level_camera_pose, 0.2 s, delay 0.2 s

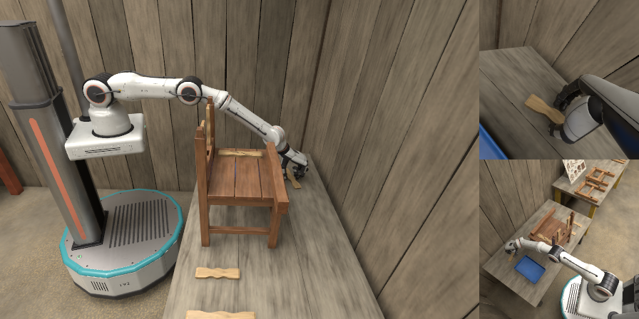R 304 758 1055, 2 100 0, 97 -2 25, 42, tips 21 34 177, 34 98 178, 9 98 177, -14 57 94, -31 56 84. Base. Camera 780, 2 53 85, 100 -4 0
R576690514502600500597498525042t500500500i500500500m500500500r500500500l500500500 B500500500

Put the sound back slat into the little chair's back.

Rt499500500i500501500l501500499
